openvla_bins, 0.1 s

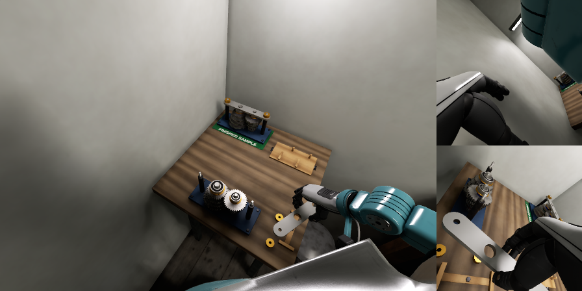R 252 189 586, 0 65 76, -53 -64 55, 30, tips 15 24 124, 24 69 125, 6 69 125. L -377 199 122, 9 13 99, -21 97 -11, 96, tips 15 12 123, 21 -106 124, 4 -106 125. Base. Head -16 50. Camera 709, 0 -65 -76

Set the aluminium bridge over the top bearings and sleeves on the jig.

118 120 124 129 137 139 40 128 128 128 128 128 128 128 128 128 128 128 128 128 128 128 255 128 128 128 128 128 128 128 128 128 128 128 128 128 128
